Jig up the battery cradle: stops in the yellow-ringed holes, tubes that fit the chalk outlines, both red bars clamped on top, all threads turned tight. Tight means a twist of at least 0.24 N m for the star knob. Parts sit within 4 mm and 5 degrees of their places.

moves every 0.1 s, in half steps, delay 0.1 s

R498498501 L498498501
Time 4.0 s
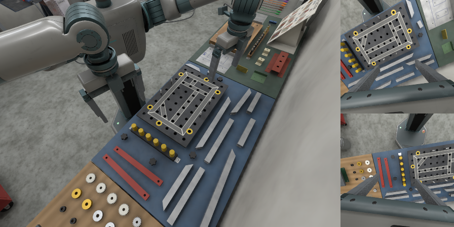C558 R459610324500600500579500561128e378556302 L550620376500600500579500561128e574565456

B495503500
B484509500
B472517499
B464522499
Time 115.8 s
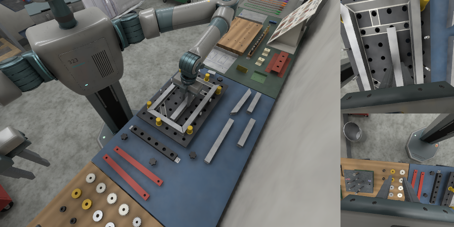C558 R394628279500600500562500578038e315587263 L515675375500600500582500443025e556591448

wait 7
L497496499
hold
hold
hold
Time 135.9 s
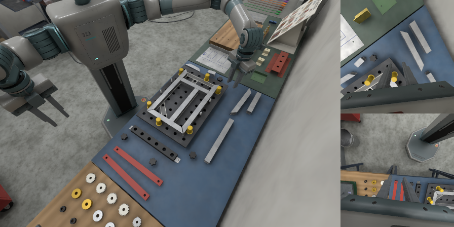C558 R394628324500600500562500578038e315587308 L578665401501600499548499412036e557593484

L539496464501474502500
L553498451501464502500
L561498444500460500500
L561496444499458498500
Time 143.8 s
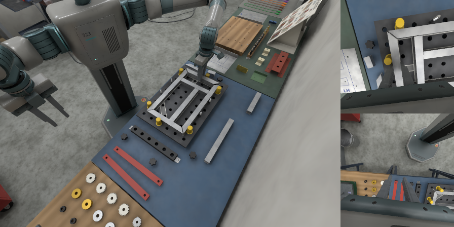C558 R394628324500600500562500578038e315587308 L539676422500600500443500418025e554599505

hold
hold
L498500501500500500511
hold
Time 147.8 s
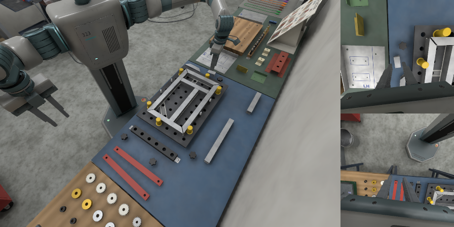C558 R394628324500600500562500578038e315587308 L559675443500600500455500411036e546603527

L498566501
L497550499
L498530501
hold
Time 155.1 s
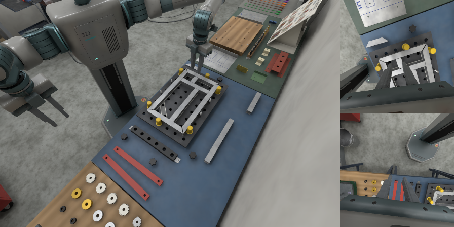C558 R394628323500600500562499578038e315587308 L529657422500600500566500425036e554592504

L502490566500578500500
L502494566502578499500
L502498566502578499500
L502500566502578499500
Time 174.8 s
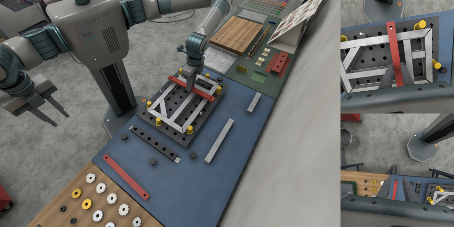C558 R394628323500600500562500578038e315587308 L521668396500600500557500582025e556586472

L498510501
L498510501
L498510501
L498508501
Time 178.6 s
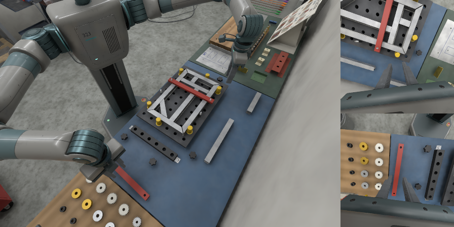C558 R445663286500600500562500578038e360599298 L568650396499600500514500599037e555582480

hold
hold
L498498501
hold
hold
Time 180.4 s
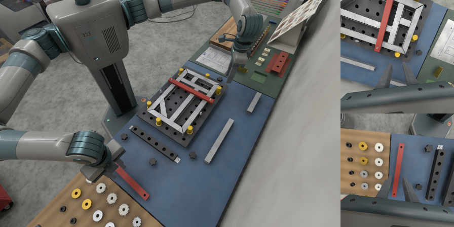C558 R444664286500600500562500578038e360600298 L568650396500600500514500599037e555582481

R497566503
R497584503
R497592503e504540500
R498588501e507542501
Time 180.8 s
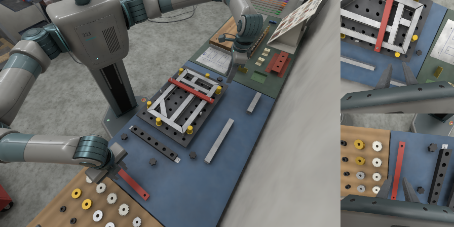C558 R444673286500600500562500579038e360605298 L568650396500600500514500599037e555582481

R498572501e507534501
R498554501
R498532501
hold
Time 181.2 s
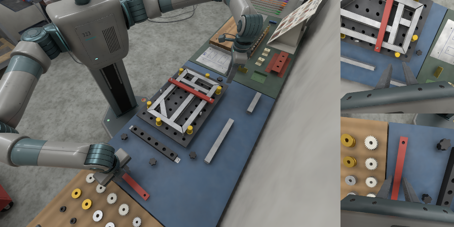C558 R444687286500600500562500579038e360610298 L568650396500600500514500599037e555582481

hold
hold
R498498501500500500475
hold
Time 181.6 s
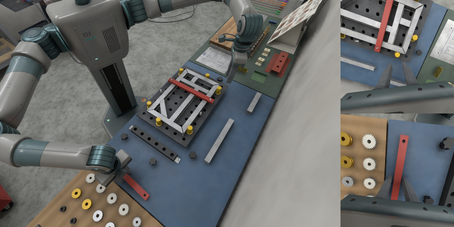C558 R444689286500600500562500579038e360611298 L568650396500600500514500599037e555582481

hold
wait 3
R499474503
R500446504
R509408516
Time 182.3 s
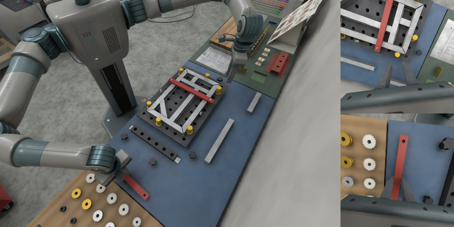C558 R444688286500600500562500579025e360611298 L568650396500600500514500599037e555582481

R520382531
R535380557
R550394577
R563418593500498500500
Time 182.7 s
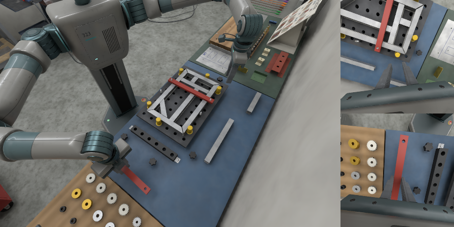C558 R448670292500600500562500579025e362603298 L567650396500600500514500599037e555582481

R570436603
R572454609500496500500
R574466614e591476520
R577476615
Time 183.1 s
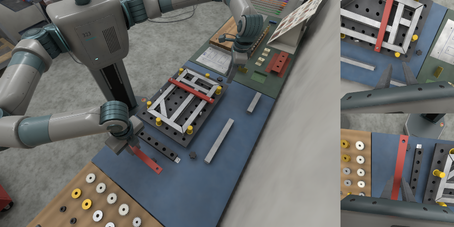C558 R460660309500600500561500579025e374598300 L568650396500600500514500599037e555582481

R578482617499498498500
R578488617
R578492617499496498500
R577494615502496499500
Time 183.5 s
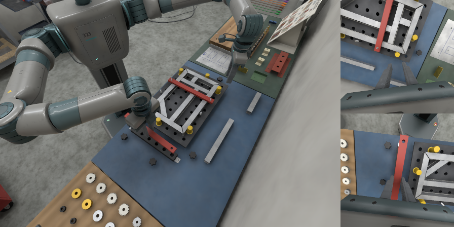C558 R474658328500600499560501580025e390595304 L568650396500600500514500599037e555583481

R577494615
R575494616
R576494618499498498500
R576494618499496498500
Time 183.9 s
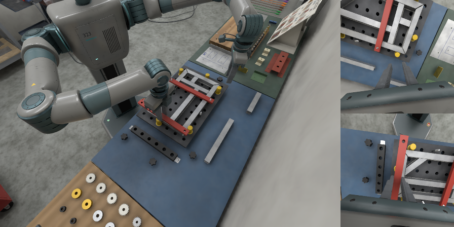C558 R487658348499600500559500581025e407594312 L568650396500600500514500599037e555582481

R577496615e601492574
R574504612
R568516604500498500500
R551530578
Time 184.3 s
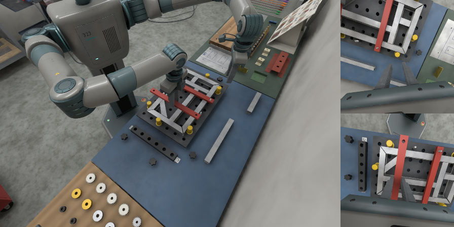C558 R501659367500600500558500582025e424593324 L568650396500600500514500599037e555582481

R532536550
R514528522
hold
R496500502
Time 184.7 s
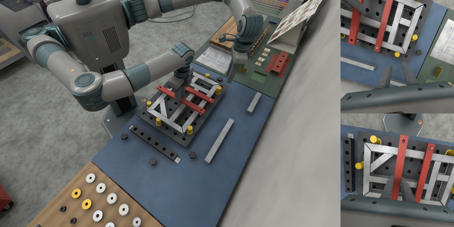C558 R507665375499600500557501582025e433597332 L568650396500600500514500599037e555582480

hold
hold
hold
hold
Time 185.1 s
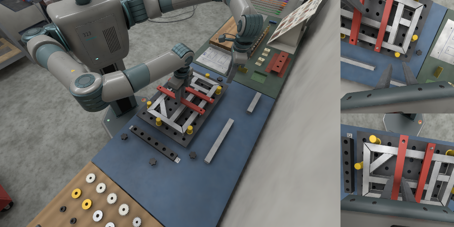C558 R507666375500600500557500582025e433597332 L568650396500600500514500599037e555582480

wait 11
L494496500
hold
hold
hold
hold
R496498500
R496502500
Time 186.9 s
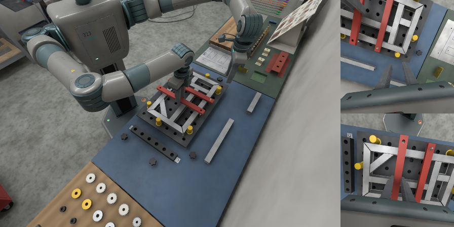C558 R507666375499600500557500582025e433597332 L567650396500600500514500599037e555582480

R497508499
R498508501
R498508501
R496512502
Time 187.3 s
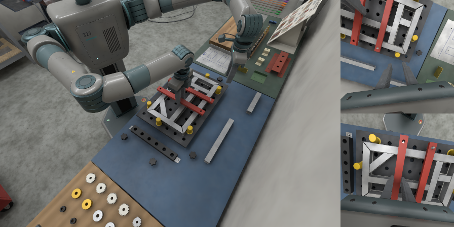C558 R507668375500600500557501582025e433598332 L567650396500600500514500599037e555582480

R496510502
R498508501501498497500
R498508501
R498508501
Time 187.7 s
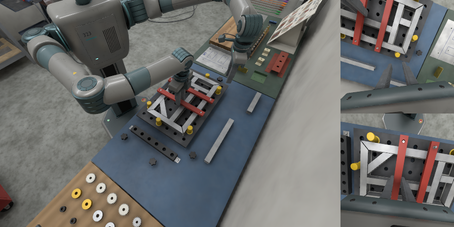C558 R507670375500600500557500582025e433600332 L567650396500600500514500599037e555582480

R497504499500500500500
hold
hold
R496500502500500500512
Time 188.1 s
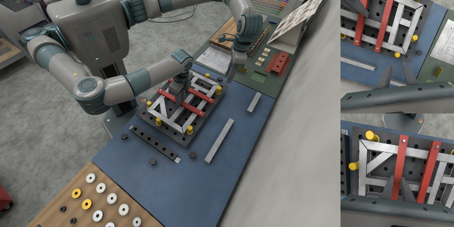C558 R507672375500600500557500582025e433601332 L567650396500600500514500599037e555582480

hold
hold
hold
hold
hold
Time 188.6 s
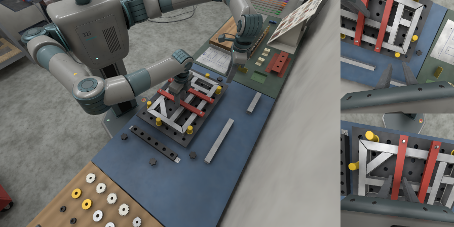C558 R507672375500600500557500582037e433601332 L567650396500600500514500599037e555582480

R496474500 L487496479
R496448500 L472496455
R492412497499502498500 L456496423
R483394492499504498500 L443498402
R453404472500512500500 L435498387e484484385
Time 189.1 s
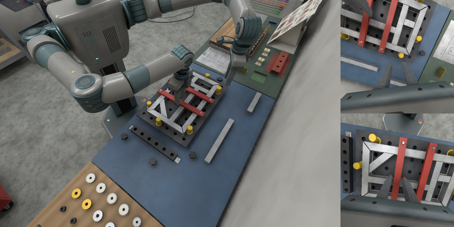C558 R507665375500600500557500582037e433597332 L564650390500600500514500599037e555581474

R421430453500520500500 L431498379499500498507
R395462436500526500500 L430498375
R382482431500528500507 L428498376
R378494428501530502500 L428498376e460498374
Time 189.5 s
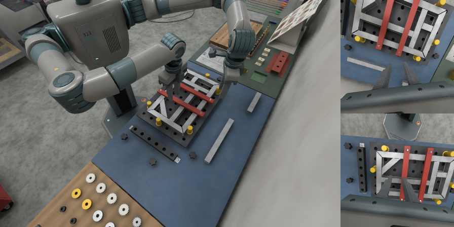C558 R496652369501600500564500576037e423589324 L554650370500600500514500599044e552579455

R378498428501532502500 L431496377e452500372
R378498428501532502500 L431496377e444500374
R377498426501532502500 L431498377e437506372
R377500426501530502500 L430498375e428512372
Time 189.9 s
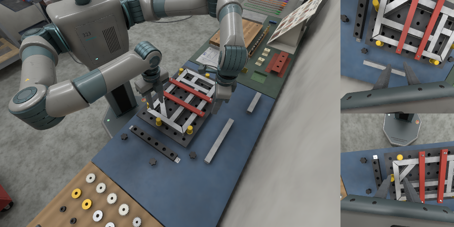C558 R477652356501600500577499564044e404589311 L542650349500600501514499599044e544578434

R377500426501530502500 L430500375e419516371
R378506428501530502500 L431508377e412524374
R381514429501530502500 L432518381e405532377
R388534435501530502500 L436540390
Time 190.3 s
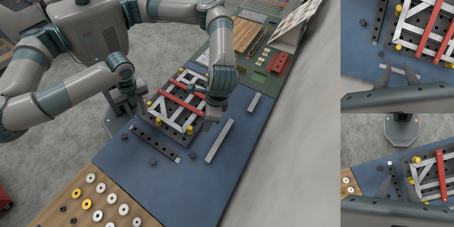C558 R456652343501600500587499549044e382590303 L531650328500600501514499599044e532580413

R402552442500526500500 L444560404
R428564459498518501500e419540489 L461572434
R457564475498510501500e449536493 L480570463
R481544491 L494548485
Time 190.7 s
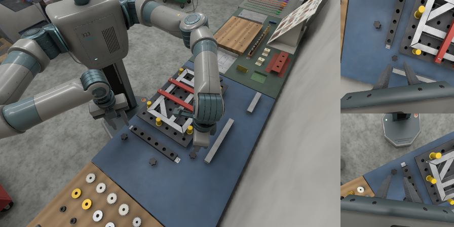C558 R439660333501600500594499535044e361595299 L521659311500600501514499599044e517588396

R494522500 L499524498
hold
R499500503
hold
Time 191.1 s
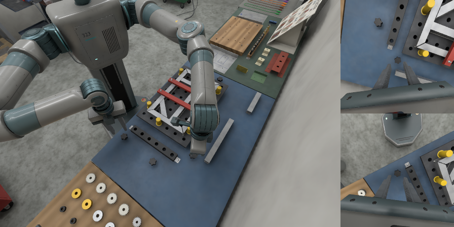C558 R437666331501600500594499533044e358598298 L521665308500600500514500599044e515592394

hold
hold
hold
hold
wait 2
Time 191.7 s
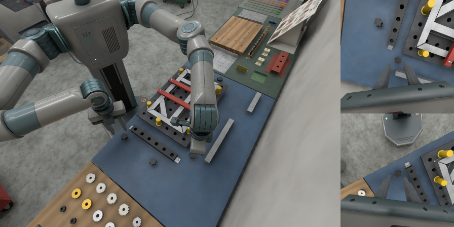C558 R437666331501600500594500533044e358598298 L520665308500600500514500599044e516592394

R504498505 L502498506
L503498507
R504498505
hold
hold
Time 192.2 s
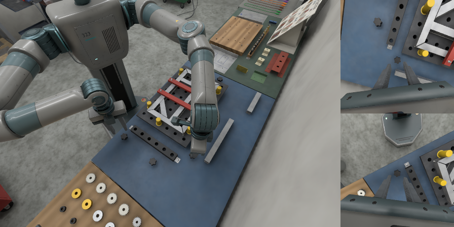C558 R437666331501600500594500533044e359598298 L521665309500600500514500599044e516592394

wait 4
R499512503 L500514504
R500530504501498502500 L500530504
R498556505 L500556504
R500572504 L502572504
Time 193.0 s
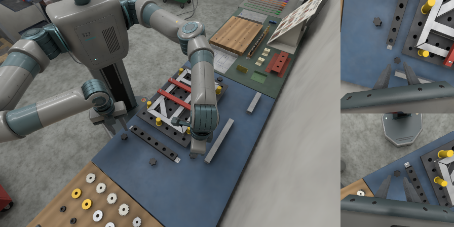C558 R437668332500600500594500534044e359599298 L521667309500600500514500599044e516593394

R499578503500498500500 L500580504
R499574503 L499574503e490544491
R499560503e500534500 L500560504
R499544503 L500544504
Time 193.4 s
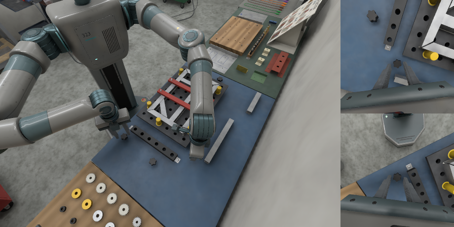C558 R437680332500600500594500535044e360607298 L521680309500600500514500599044e516600394

R499526503 L500526504
hold
R502502504
hold
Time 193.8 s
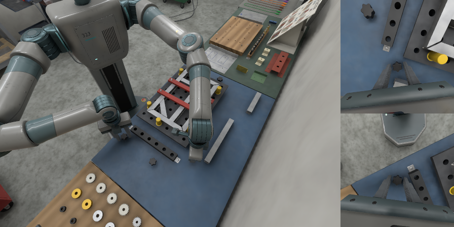C558 R437686332500600500594500535044e360610298 L521686309500600500514500599044e516603393

R501498502500500500475 L499498503500500500475
hold
R499498503
hold
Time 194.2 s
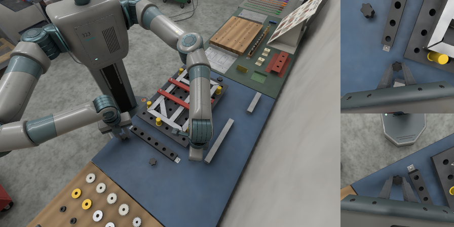C558 R437686332500600500594500535030e360610298 L521686309500600500514500599030e516603393

hold
hold
R502472504 L500472504
R502444506 L501444508
R512410519 L504408520
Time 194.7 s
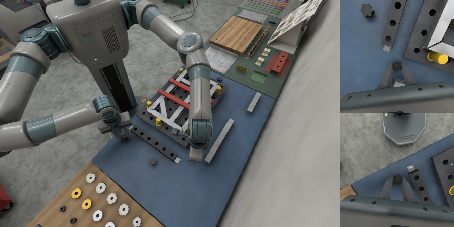C558 R437686332500600500594500535030e360610298 L521686309500600500514500599030e516603393

R523392534 L507388538
R540390559 L514386564
R555402579e591438514 L520396589e568428578
R569422597e611446520 L528418612e578436597
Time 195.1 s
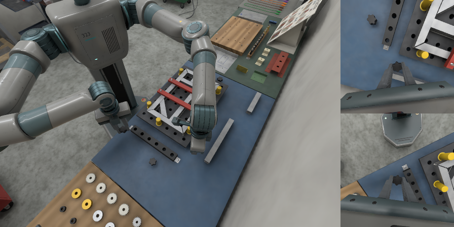C558 R440670336500600500594500535030e365601299 L522669313501600500514500599030e522592399

R575440605e623454528 L530438626e580448607
R580458612 L532460636501498502500e580462618
R581470615 L532476638e575476620
R582482617 L532494638e568490619
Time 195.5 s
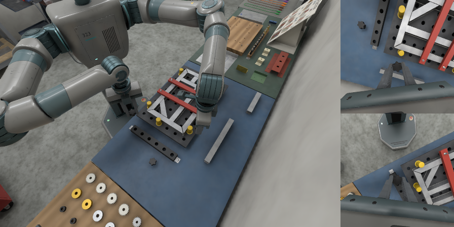C558 R453659353499600500594501535030e384592303 L527658333501600499514501599030e536582418

R583488619 L529512629e558502610
R583494619 L520530598e541512581
R580498618 L511542563
R578508612501502497500 L504534531
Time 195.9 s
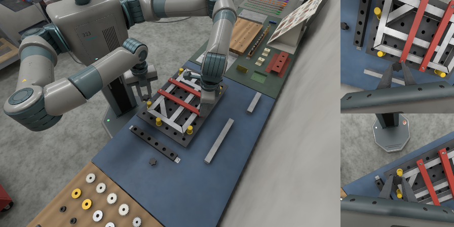C558 R467656372499600500594501535030e407589313 L532659354500600499514501599030e547580438

R572518604
R553532580 L497506503
R533540553
R515532526
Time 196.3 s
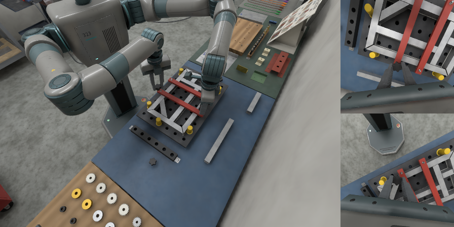C558 R480659390499600500594501534030e425590325 L533663358500600500513500599030e548582441

hold
R499504503
hold
hold
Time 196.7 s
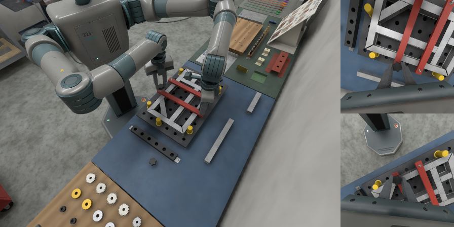C558 R482663393500600500594500534030e428593328 L533664357500600500513500599030e548582441

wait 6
R496498500 L495496498
R495498498
hold
L496498500
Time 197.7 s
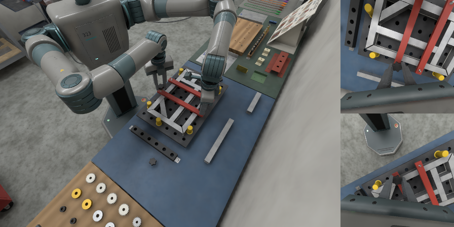C558 R482663393500600500594500534030e428593328 L533663357500600500513500599030e548582440

hold
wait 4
R496502502 L497500499
R496508502 L497504499
R496512502 L498510501
